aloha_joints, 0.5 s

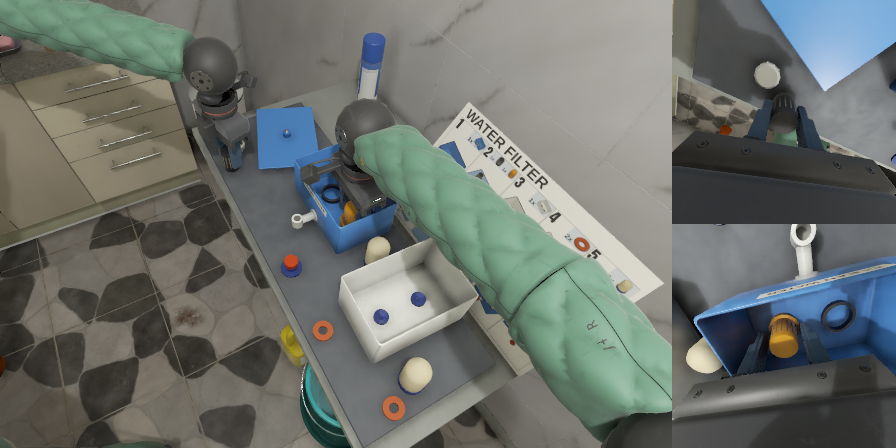R joints 101 21 -106 96 -81 76 -93, 770 58 43, 0 1 -100, 25 97 1, 45. L joints 104 61 -109 116 92 -81 54, 687 329 40, 0 0 -100, 1 -100 0, 32. Torso joints 446. Camera 410 -225 664, 42 38 -82, 72 -69 5
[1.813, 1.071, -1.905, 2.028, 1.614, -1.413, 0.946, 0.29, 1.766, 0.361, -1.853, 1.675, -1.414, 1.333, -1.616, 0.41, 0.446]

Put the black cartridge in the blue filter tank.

[1.882, 1.061, -1.867, 2.021, 1.689, -1.484, 0.903, 0.00, 1.837, 0.379, -1.821, 1.691, -1.346, 1.386, -1.606, 0.28, 0.446]
